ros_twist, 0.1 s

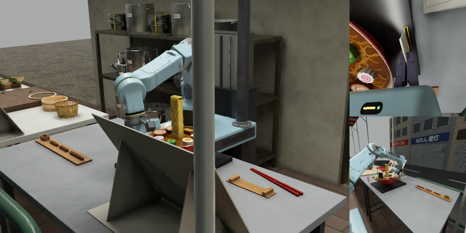R 634 348 87, -1 20 -98, 100 5 0, 1. Base. Camera 1310 1266 540, -64 -71 -29, -74 67 -3

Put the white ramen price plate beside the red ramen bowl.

twist: {linear: {x: -0.001, y: 0.004, z: -0.009}, angular: {x: 0.00, y: 0.00, z: 0.00}}
gripper: {position: 0.000}
cmd_vel: {linear: {x: 0.000, y: 0.000}, angular: {z: 0.00}}
